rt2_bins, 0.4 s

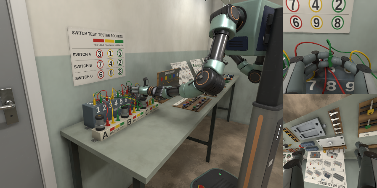R 428 -293 223, 42 -15 -89, -6 98 -19, 126, tips 0 -75 146, 12 74 147, -12 74 147. L 518 488 160, 93 37 0, 37 -93 -4, 4, tips 0 12 129, 12 -10 130, -12 -9 130. Base. Camera -403 1020 420, 80 -54 -28, -56 -83 1

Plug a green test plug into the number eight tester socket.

0 128 128 128 128 128 128 0 128 128 128 128 128 128 128 128 128 118 131 128 128 128 128 255 128 128 128 128 128 128 128 128 128 128 128 128
